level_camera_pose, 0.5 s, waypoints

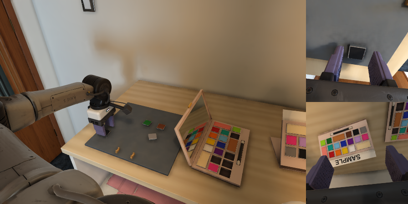R 420 202 364, 0 100 0, -91 0 41, 94. L -195 467 555, 0 100 0, -39 0 -92, 47. Base. Camera 1290, -1 54 84, 100 3 0
R605551341500600500409500541094 L451617389500600500461500408047 B500500500

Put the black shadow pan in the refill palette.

L451621389499600500462500407007
